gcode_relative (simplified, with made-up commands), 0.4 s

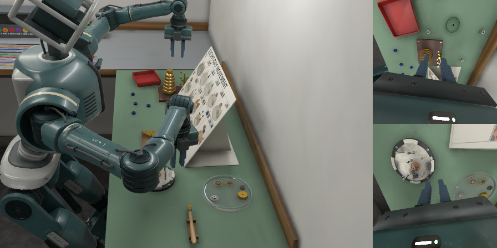R 400 -136 87, -1 0 -100, 94 34 0, 19. L 419 498 173, 1 -1 -100, 99 -12 1, 30. Base. Camera 329 -1206 935, 7 83 -55, 100 -5 5

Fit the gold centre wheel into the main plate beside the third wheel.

T1 G91 G1 X81.2 Y-12.7 Z-9.1 A0.2 B-0.1 C30.0 S19.2
